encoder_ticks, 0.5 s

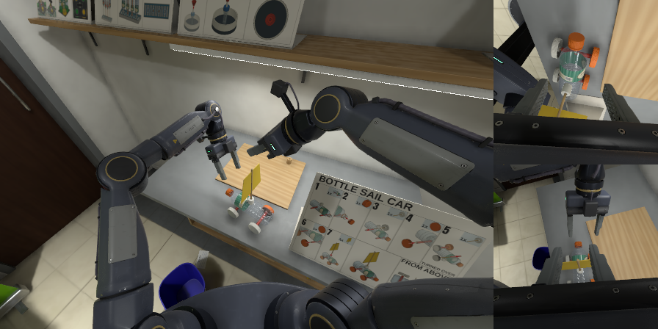R joints -20 -7 5 105 0 49 -26, 414 -84 366, 49 50 -72, 71 -70 0, 36. L joints -2 65 49 49 148 -103 93, 519 -8 168, -43 -26 -87, 74 -65 -17, 76. Torso joints 513. Base. Camera 53 -11 679, 69 -9 -72, -12 -99 0
1823,1970,2103,3243,2052,2611,1750,36,2028,2793,2608,2601,3734,881,3104,76,513,0,0,2048

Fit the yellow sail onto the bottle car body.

1823,1968,2105,3234,2052,2621,1752,36,2028,2793,2608,2601,3734,881,3104,76,513,0,0,2048
